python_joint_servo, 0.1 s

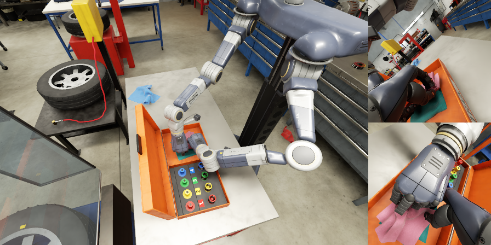R joints -36 64 -6 15 21 -70 -56, 506 160 54, -5 -34 -94, 0 94 -34, 3, tips 16 39 123, 23 58 125, 6 57 124, -10 40 60, -22 40 54. L joints 62 61 -112 73 -47 56 75, 430 161 55, 4 -34 -94, 0 94 -34, 5, tips 16 -39 124, 23 -58 125, 6 -58 125, -10 -42 60, -21 -40 55. Torso joints 679. Base. Camera 607 607 817, -15 -62 -77, -97 25 -1
right.servo_j([-0.624, 1.110, -0.104, 0.263, 0.372, -1.230, -0.974])
right.gripper.move(0.003)
right.move_thumb(0.016, 0.039, 0.123)
right.move_index(0.023, 0.058, 0.125)
right.move_middle(0.006, 0.057, 0.124)
right.move_ring(-0.010, 0.040, 0.060)
right.move_little(-0.022, 0.040, 0.054)
left.servo_j([1.087, 1.070, -1.951, 1.266, -0.821, 0.980, 1.301])
left.gripper.move(0.005)
left.move_thumb(0.016, -0.039, 0.124)
left.move_index(0.023, -0.058, 0.125)
left.move_middle(0.006, -0.058, 0.125)
left.move_ring(-0.010, -0.042, 0.060)
left.move_little(-0.021, -0.040, 0.055)
torso.move(0.679)
base.move(0.000, 0.000, 0.000)

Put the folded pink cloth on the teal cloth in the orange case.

right.servo_j([-0.627, 1.113, -0.104, 0.260, 0.372, -1.229, -0.971])
right.gripper.move(0.020)
right.move_thumb(0.015, 0.027, 0.125)
right.move_index(0.024, 0.066, 0.126)
right.move_middle(0.006, 0.065, 0.125)
right.move_ring(-0.010, 0.040, 0.065)
right.move_little(-0.021, 0.040, 0.058)
left.servo_j([1.087, 1.071, -1.951, 1.265, -0.820, 0.982, 1.300])
left.gripper.move(0.019)
left.move_thumb(0.014, -0.028, 0.125)
left.move_index(0.024, -0.064, 0.125)
left.move_middle(0.006, -0.065, 0.125)
left.move_ring(-0.010, -0.041, 0.064)
left.move_little(-0.021, -0.039, 0.060)
